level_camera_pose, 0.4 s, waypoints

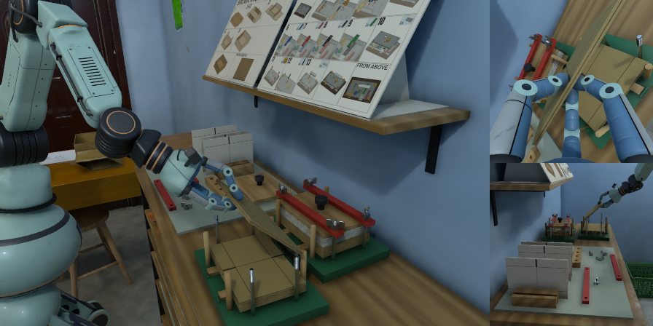R -36 308 616, 82 58 -2, -56 79 -26, 3, tips 0 -13 147, 5 5 146, -7 5 145. Base. Camera 513, -1 35 94, 100 4 0
R491577404582558498444579474003t500500500i500500500m500500500 B500500500

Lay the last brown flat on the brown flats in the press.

R492591405582558498444579474000t501513493i488492492m511493493
